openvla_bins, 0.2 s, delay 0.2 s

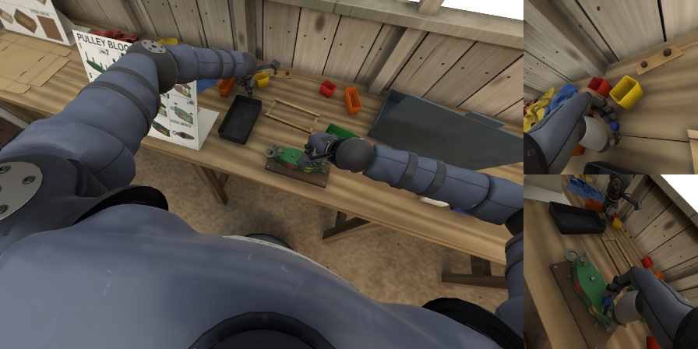R 160 -52 626, 0 41 91, -18 -90 40, 13, tips 15 32 125, 24 59 126, 7 61 126, -10 41 61, -21 40 56. L -53 -362 836, 0 41 91, 18 90 -40, 22, tips 15 -29 124, 24 -66 125, 6 -66 125, -10 -40 66, -21 -39 60. Base. Head 20 66. Camera 1482, 0 -41 -91

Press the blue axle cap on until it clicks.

128 128 128 128 128 128 66 128 125 128 128 132 128 128 132 128 128 128 128 128 128 129 128 128 128 128 128 128 29 128 126 128 128 129 128 128 130 128 128 128 128 128 128 128 128 128 128 128 128
